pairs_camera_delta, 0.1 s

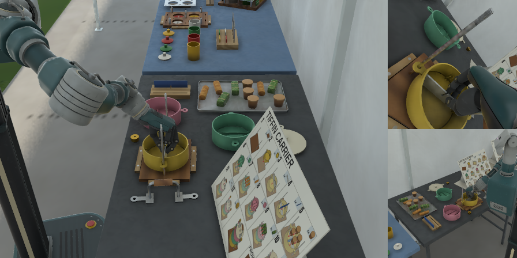R -87 58 1324, 8 91 40, 100 -9 1, 0, tips 15 39 124, 23 54 125, 6 52 125, -10 43 56, -22 42 51. Base. Camera 867, -1 -82 -58

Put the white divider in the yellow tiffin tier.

position x=+0 y=+4 z=+3 thumb thumb_x=+0 thumb_y=+9 thumb_z=-3 index index_x=-1 index_y=-5 index_z=-2 middle middle_x=-1 middle_y=-5 middle_z=-2 ring ring_x=+0 ring_y=+0 ring_z=+0 little little_x=+0 little_y=+0 little_z=+0 | base forward=+0 left=+0 turn_left=+0.0
